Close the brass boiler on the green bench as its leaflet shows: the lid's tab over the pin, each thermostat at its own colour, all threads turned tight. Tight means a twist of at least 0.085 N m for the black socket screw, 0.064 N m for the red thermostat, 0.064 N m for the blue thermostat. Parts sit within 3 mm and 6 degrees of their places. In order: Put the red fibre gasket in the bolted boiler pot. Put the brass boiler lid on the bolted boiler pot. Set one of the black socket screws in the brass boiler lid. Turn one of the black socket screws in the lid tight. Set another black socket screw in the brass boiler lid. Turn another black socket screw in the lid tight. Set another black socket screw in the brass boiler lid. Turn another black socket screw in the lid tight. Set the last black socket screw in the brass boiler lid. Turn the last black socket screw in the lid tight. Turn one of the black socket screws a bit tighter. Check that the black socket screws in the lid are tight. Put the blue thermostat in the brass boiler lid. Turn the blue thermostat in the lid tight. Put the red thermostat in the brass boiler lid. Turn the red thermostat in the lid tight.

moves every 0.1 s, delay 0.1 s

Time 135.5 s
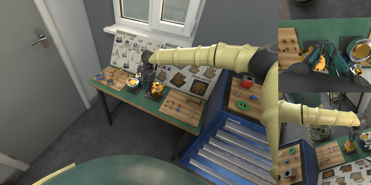C549 R513658402500600500427500568015e596557327

R508502496499452500485
R503501499499483500500e499496500
R495500502500524500500
R493500504500546499500
R493500506500552499500
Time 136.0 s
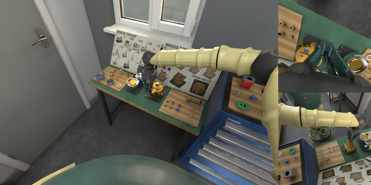C549 R514659401500600499413500550009e599560326

R494500507501553500500
R496500508501553500500e487488503
R498500509501554499500e486488503
R499500510501555499500e487491503
R502500510501555499500e488490502
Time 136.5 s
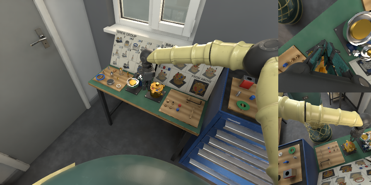C549 R512659405500600499496501600009e591555328

R504500509501555499500e489488501
R503499505501534499510
R500499498501491499506
R498498492501457500500
R498499490500445500500
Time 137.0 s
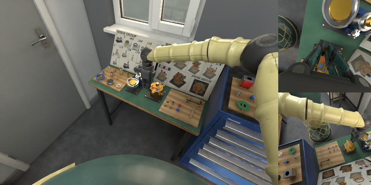C549 R512659407500600499536501593015e588552329

R500500491500445500500
R501500491500447500500e511506497
R503500491500447500500e513506496
R505500492500447500500e513506496
R506500493499448501500e516515496
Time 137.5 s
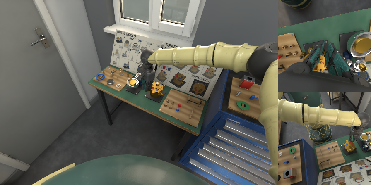C549 R513659402500600500439500579015e595557327

R508500495499448500500e516518496
R508501497500456500485e510508497
R501501499500492500500e498494500
R494500502500530500500
R492500504500548499500
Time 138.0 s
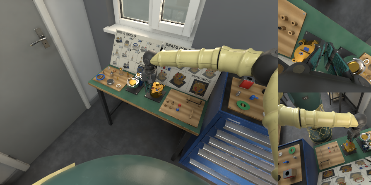C549 R515659401500600500407500537009e600561326

R493500506500553500500
R494500507500554500500e486491504
R496500508500553499500e486489503
R498500509501553499500e487490503
R500500510501555500500e489490502
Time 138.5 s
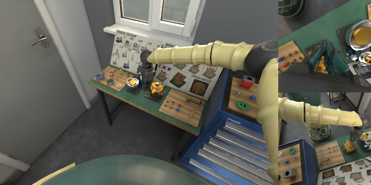C549 R512659404500600499479501598009e592556328

R502500510501555499500e488490502
R504500509501555499500e488488502
R504500507501541499500
R502500503501519499500
hold
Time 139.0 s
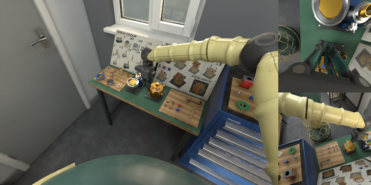C549 R513659409499600499563501578009e587551329

hold
R498500496500476500510
R496499492500453500506
R497499490500445500500
R499499490500445501500
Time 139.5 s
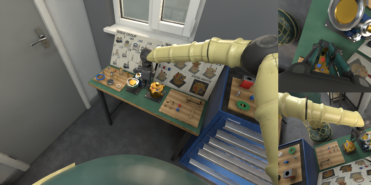C549 R512659407500600500524500597015e588553329

R501500491500446501500e512507497
R503500491499447500500
R505500492500447500500
R506500493500447500500e516513496
R507500494500448500500e516516496
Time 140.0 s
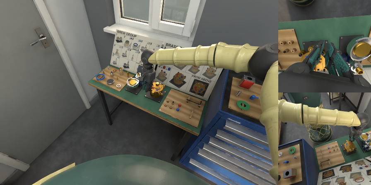C549 R513659402500600500430500571015e596557327

R508501496499449500485
R503501498499476500500e502499499
R497501501500517500500
R493501503500543500500
R492501505500552499500e485489504
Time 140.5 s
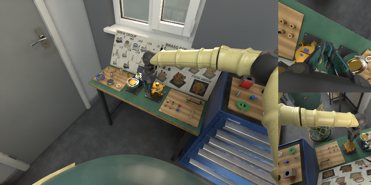C549 R515659401500600500411500546009e599560326

R493501507500554499500e484488504
R495501508500553500500e486492504
R496501509501553500500
R498501509501554500500
R500501510501555500500
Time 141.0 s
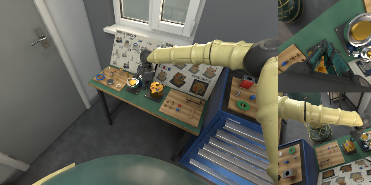C549 R512659405500600499492501600009e591555328

R502501509501555500500
R503500507501542500510
R500500500501499500506e498496500
R497499494501462500500
R497499490501447500500
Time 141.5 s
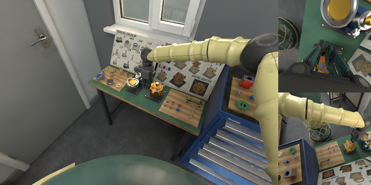C549 R512659408499600499539501592015e588552329

R500499490500444500500
R502499491500446500500
R503500491500447500500
R505500492500447500500
R506500493500447500500
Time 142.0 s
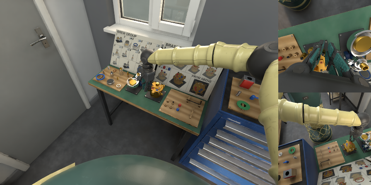C549 R513659402500600500442500582015e594557327

R508500495499448500500e515515496
R508501496499452500485e514514496
R502502499500484500500e501497499
R495501502500524500500
R492501504500546500500
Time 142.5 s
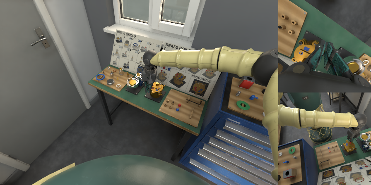C549 R515659401500600500406500534008e600561326

R492501506500552500500e486490504
R494501507500554500500
R495501508500554499500
R497501509500553499500
R499501510501554500500
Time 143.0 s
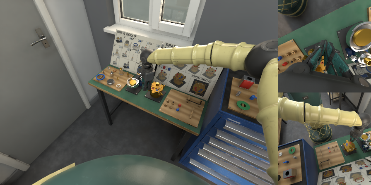C549 R512659404500600499476501597008e593556328

R501501510501555500500
R503501510501556499500e488487501
R503500506501534499510
R499500498501490500507
R497500493501457500500
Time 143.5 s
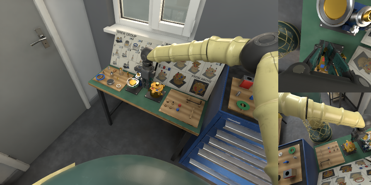C549 R513659408500600499551501586018e587552329

R498499490501446500500
R500498490500445500500
R502499491500445500500
R503501491500446500500e511506497
R506501492500447500500
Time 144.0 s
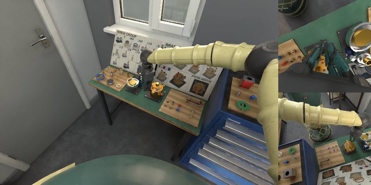C549 R512659403500600500456500590015e593556328

R506499493500448500500e516514496
R507499495499449501500e516517496
R508502497499456500485e510509497
R501501500500492500500e498494500
R495500501500530500500
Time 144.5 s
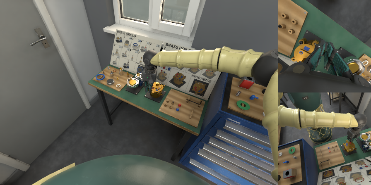C549 R515659400500600500403500525009e600561325

R492500504500548499500
R492500506500553499500
R494500507500553500500
R495500508500553500500e487491503
R497500509501554500500e486488503
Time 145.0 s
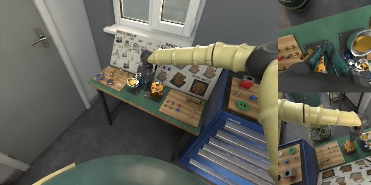C549 R512659403500600499460501592008e594557327

R499500510501555500500
R501501510501555499500
R503501509501555499500
R503501506501540499500
R502500503501518500500
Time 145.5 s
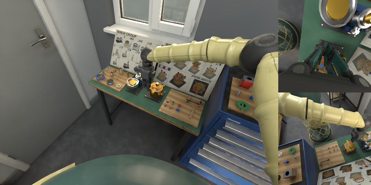C549 R513659408500600499557501582008e587552329

hold
hold
R497500497500477500510
R496499493500453500507e507506499
R497500490500444500500e510507498
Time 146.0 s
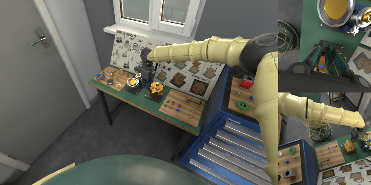C549 R512659408500600500544500590018e587552329

R499499490500445500500e512507497
R501499490500446501500e514509497
R503500491499446501500
R505501492500447500500
R506500493500448500500
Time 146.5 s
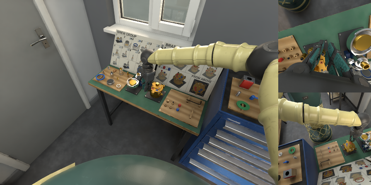C549 R513659403500600500445500584015e594556327

R506499494500448500500e516516496
R508501496500449500485e515516496
R504502498499476500500e502500499
R497501501499517500500e491488502
R493500503500543499500
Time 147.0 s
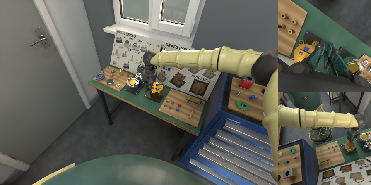C549 R515659401500600499405500531008e599561326

R492500505500552499500
R493500506500553500500
R495500508501553500500
R496500509501554500500
R498500510501555500500
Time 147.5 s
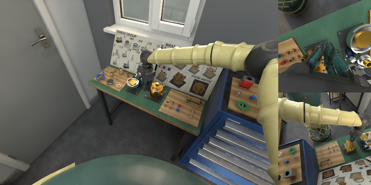C549 R512659404500600499471501596008e593556328

R501500510500556500500e487488502
R503501510500556500500e487488502
R503501507501542499510e492492501
R500500500501499499506e500500500
R497500493501461500500e509506498
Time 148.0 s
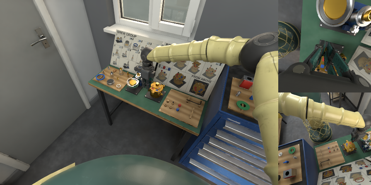C549 R512659408500600499553501584016e587552329

R498499490501447501500e512508498
R500498490500445501500
R502499491500446500500
R502501491500446500500
R505500492500447500500
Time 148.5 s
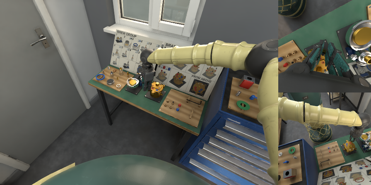C549 R512659403500600500459500591015e593555328

R506500493500448501500
R507500495500449501500e516516496
R508501496500452500485
R503501499500480500500
R497501501500516499500
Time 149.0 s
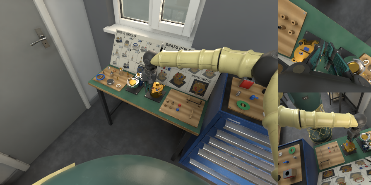C549 R515659400499600500403499524009e600562325

R494501503500536499500
R493501504499541500500
R494501505500542500500
R495501505500540500500
R497501505500534500500
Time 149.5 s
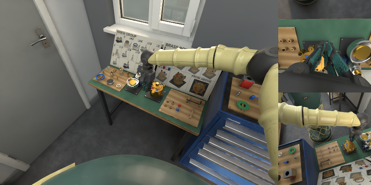C549 R513659402501600500438501579009e596560327

R498501504500525500500
R499501502501516500500
R499501501501510500500
R499501501500506501500
R500501501500505501500
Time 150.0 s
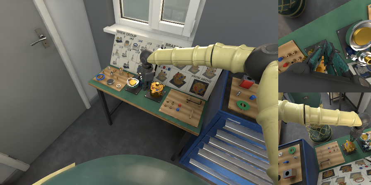C549 R512659404500600500470500595008e594558328

R500501500500503500500
R500501500
hold
hold
R500501500500500500510
R500501500500500500507
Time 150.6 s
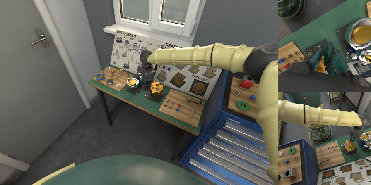C549 R512659404500600500473500596008e593558328

hold
hold
R500496500
R500489500
R505481498500499500517
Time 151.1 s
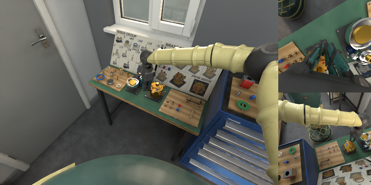C549 R512659404500600500473500596015e593558328

R515475495500497500500
R527476491500495501500
R539486488499494501500
R546496486499492500500
R548500485500492500500
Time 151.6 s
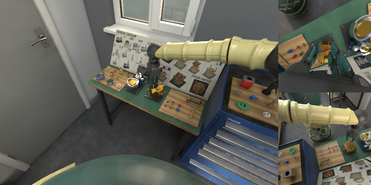C549 R523649401500600500467500594032e605551322

R548500485500492500500
R548500485499492500500
R546504486499491500500
R544513486499491500500
R537523488500493499500
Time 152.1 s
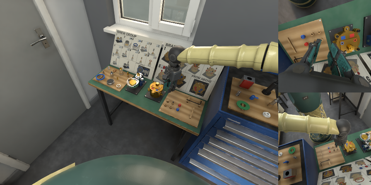C549 R549649392499600500452500588032e625551309

R525532492500496499500
R513534496
R505527498
R501517499
R499507500
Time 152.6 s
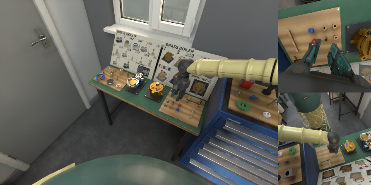C549 R561664388500600500446500584032e633558305

hold
hold
hold
R500506500500500500486
R501513500
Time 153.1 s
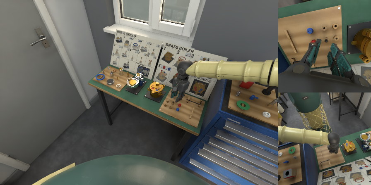C549 R561666388500600500446500584032e632559306

R501516500
R500513501
R499506500
hold
hold
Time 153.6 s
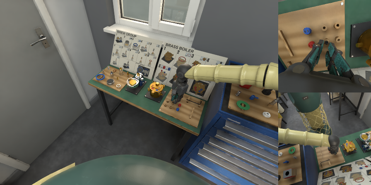C549 R561673388500600500446500584018e631563307

R500500500500500501482
hold
hold
hold
hold
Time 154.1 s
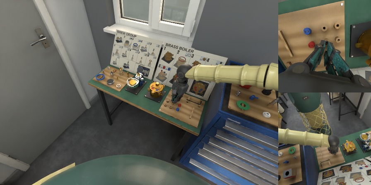C549 R561673388499600500446500584009e632563306

hold
R500491500
R500479500
R500464500
R499456502
R492456513500497500500
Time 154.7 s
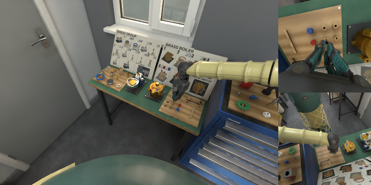C549 R561664388499600500446500584009e633558305

R485464526500493499500
R478480538499489499500
R474493544500488500500
R474503544501487500500
R476505540501488500500
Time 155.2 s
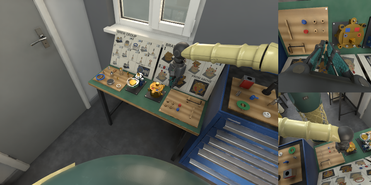C549 R553649403500600499434501576009e622554312

R484511526501493500500
R493515513501497500500
R499511504
R500504500
hold
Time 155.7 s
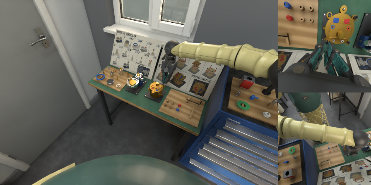C549 R546654416499600499426500567009e610561321

hold
R500500500
hold
R500500500
R500501501
R500503501
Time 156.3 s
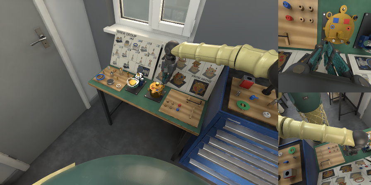C549 R546654416499600500426500567009e610561321

R500505500
R500505500
R500505500
R500505500
R500504499
